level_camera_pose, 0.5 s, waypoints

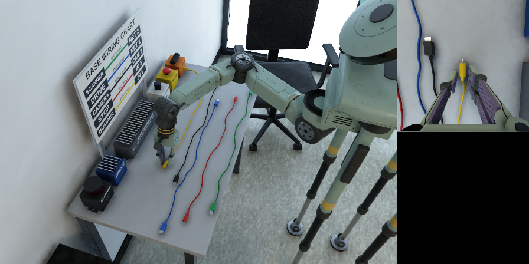R -129 1069 820, -6 98 -16, -93 0 37, 24. Base. Camera 1093, 0 74 67, 100 0 0
R468767455494598484407500537024 B500500500

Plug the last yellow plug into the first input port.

R468768455493598484407500537000
